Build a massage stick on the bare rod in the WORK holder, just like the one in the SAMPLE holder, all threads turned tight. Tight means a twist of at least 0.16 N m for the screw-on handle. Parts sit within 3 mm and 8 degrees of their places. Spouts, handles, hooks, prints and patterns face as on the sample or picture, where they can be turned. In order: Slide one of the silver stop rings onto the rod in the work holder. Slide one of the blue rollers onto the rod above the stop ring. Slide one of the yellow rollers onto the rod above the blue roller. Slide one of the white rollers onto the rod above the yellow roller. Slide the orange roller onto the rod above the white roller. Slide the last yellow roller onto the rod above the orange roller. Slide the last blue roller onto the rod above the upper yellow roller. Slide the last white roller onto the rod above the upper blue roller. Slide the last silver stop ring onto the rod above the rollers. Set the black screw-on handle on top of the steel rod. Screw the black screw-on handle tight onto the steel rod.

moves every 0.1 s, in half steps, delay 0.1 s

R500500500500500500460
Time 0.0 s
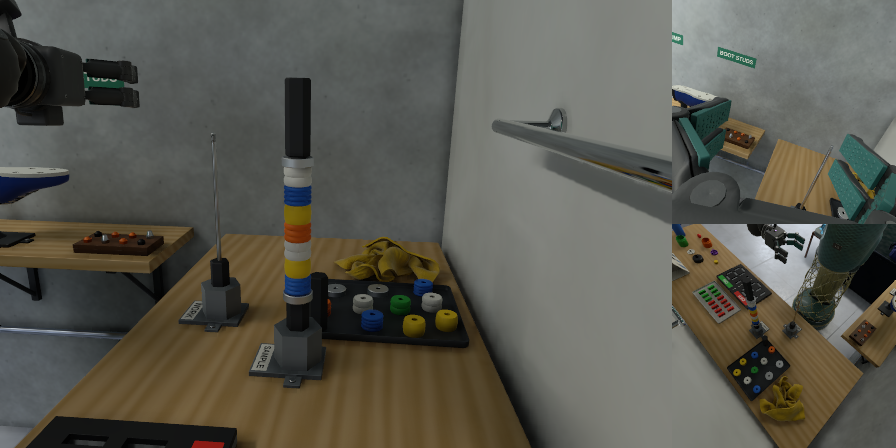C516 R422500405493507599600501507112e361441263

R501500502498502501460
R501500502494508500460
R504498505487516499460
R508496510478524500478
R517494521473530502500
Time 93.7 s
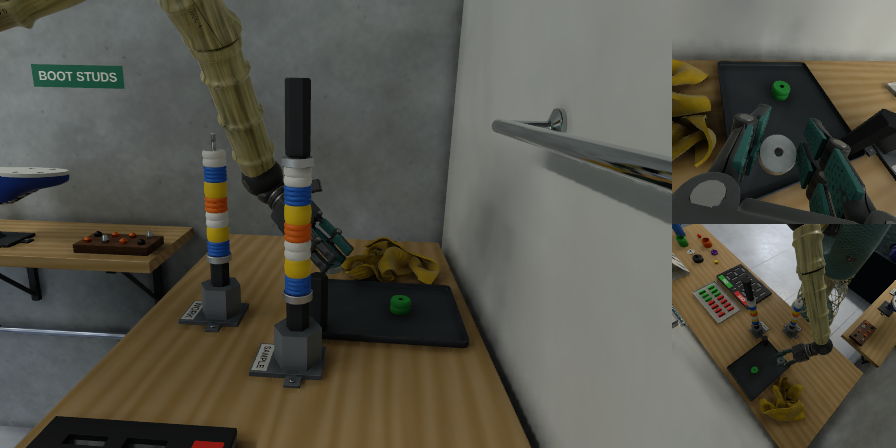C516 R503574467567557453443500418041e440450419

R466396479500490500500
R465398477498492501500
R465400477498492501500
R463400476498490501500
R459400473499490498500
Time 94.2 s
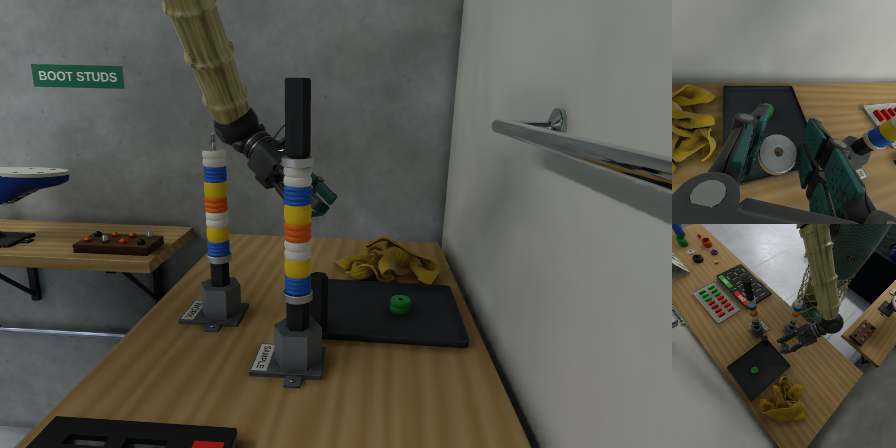C516 R494547461571557460451500413041e431428403

R457402472499490498500
R455406473500488500500e447434431
R450408470500488500500e443438426
R444410468497486499500
R441416465497486499500
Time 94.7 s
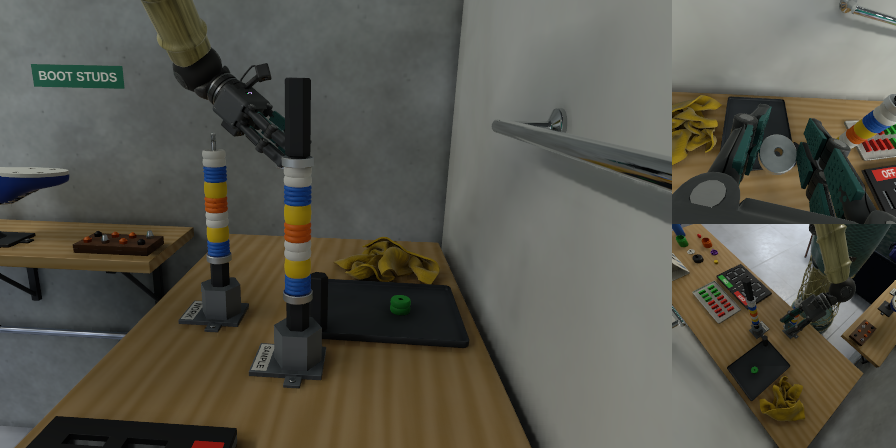C516 R482521454576557468461500408041e418410383

R438426462500486500500
R433446460500486500500
R434470459498488501500
R452492470498492501500
R472506483
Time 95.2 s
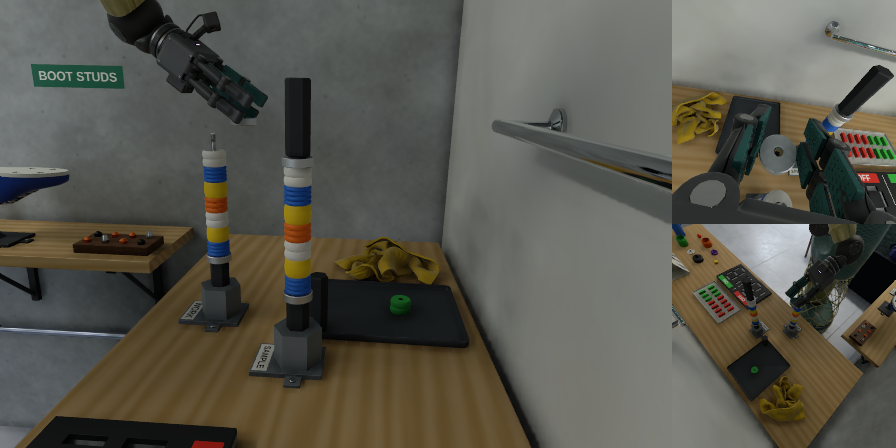C516 R464505444580556479474500403041e404400361

R489508494
R497504499500500500500
hold
R498498501
hold
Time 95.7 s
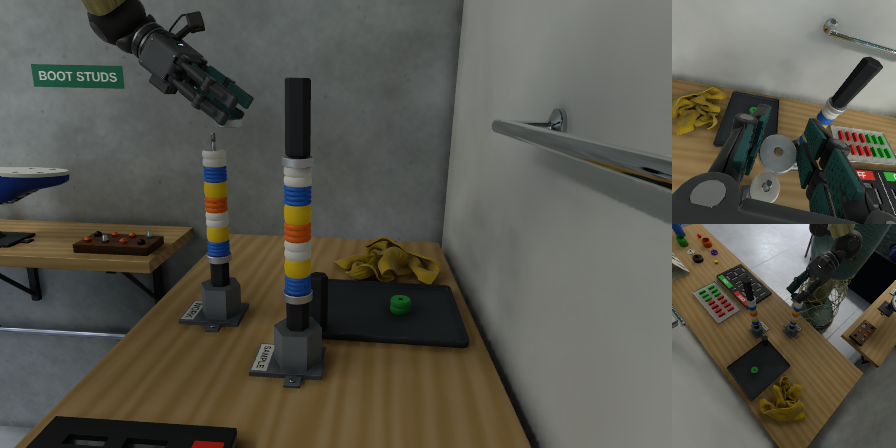C516 R461506441580557480476500403041e402400358

R489500504
R479500506
R471500507
R469504508
R476512505
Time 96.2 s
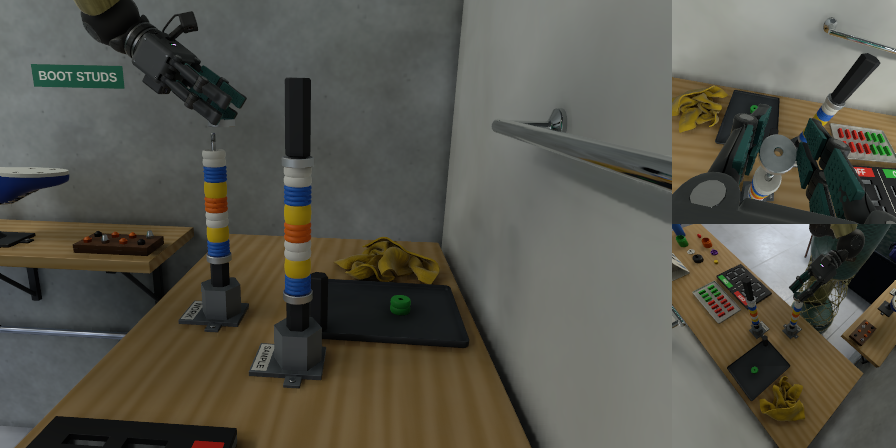C516 R457506442580556480476500403041e401399360

R490516502
R498518501
R500520500
R500526500
R499530503
